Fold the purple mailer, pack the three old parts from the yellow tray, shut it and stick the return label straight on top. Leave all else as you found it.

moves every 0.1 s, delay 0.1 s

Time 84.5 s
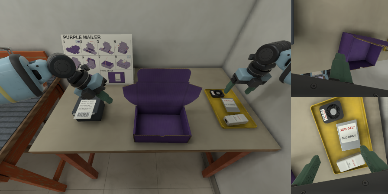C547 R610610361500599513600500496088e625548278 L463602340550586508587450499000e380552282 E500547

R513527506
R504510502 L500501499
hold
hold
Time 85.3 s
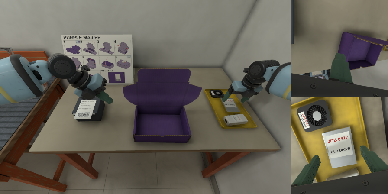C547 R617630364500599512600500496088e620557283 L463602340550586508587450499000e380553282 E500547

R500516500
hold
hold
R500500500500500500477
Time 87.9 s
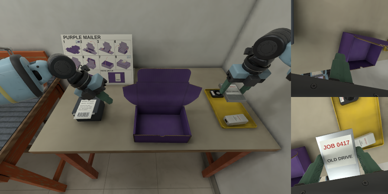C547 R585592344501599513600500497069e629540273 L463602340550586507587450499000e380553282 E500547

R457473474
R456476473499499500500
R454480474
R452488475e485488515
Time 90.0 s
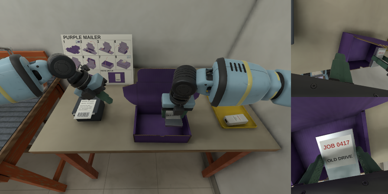C547 R529620330500599512600500499069e600553297 L463602340550586508587450499000e380553282 E500547

R500540500e496520499
R500534500e495515500
R500525500
R500513500
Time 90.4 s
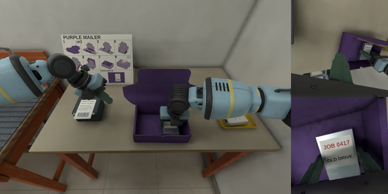C547 R529635330500599512600500499069e598559297 L463602340550586508587450499000e380553282 E500547

hold
R500501500
hold
R500501500500500500510
R500501500500500500507
R500500500
R500497500
R500490500
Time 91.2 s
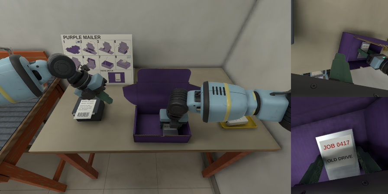C547 R529638330500599512600500499069e598561297 L463602340550586507587450499000e380553282 E500547

R500471500
R500454499
R500446495e508470500
R502447491500500500495e509470498
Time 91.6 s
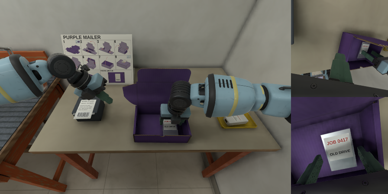C547 R529627330500599512600500499076e600555297 L463602340550586508587450499000e380552282 E500547

R513452488e517474492
R525458488500500500488e526478485
R536463491e533481479
R541465496499499500488
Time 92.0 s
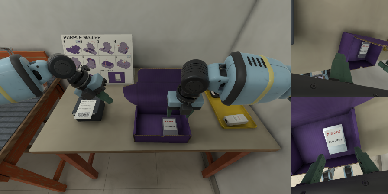C547 R534606326500599513600500499059e607544293 L463602340550586507586450499000e380553282 E500547

R544467498
R544467499500500500488
R544468499500500500500
R540471500499500500488
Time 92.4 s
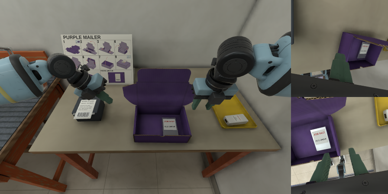C547 R553591324500599513600501499035e622538282 L463602340550586508587450499000e380553282 E500547

R519484501
R495502500500500499488e497496503
R475518494
R464527486500500499488
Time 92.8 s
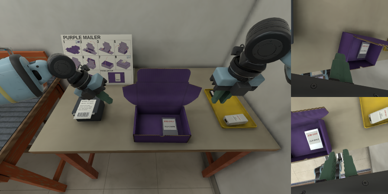C547 R561584324500599512600501499011e626536276 L463602340550586508587450499000e380553282 E500547

R463532478
R465532472
R467532469
R470529470e482511516
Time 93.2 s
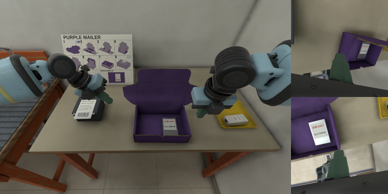C547 R546597316500599512600500499000e619540284 L463602340550586507587450499000e380553282 E500547

R482518481
hold
hold
hold
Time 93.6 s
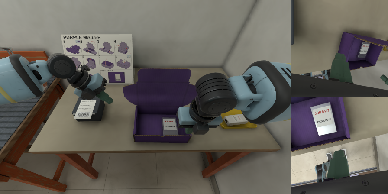C547 R538605307500599512600500500000e614543289 L463602340550586507587450499000e380552282 E500547

R500500500
hold
B502502501
B506507503
R499500501 B513515506
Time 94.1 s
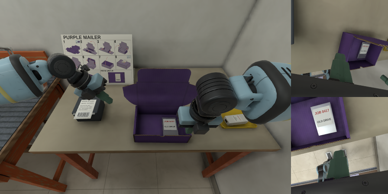C547 R538605307500599512600500500000e614543289 L463602340550586508587450499000e380553283 E500547

B520523509
B524529511
B526532512
B526531512
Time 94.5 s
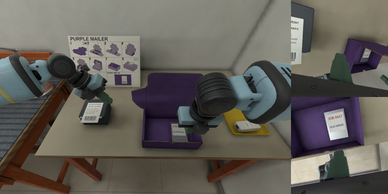C547 R538605307500599512600500500000e614543288 L463602340550586508587450499000e380552282 E500547

B524528512
B519523510
B514517507
B507509503
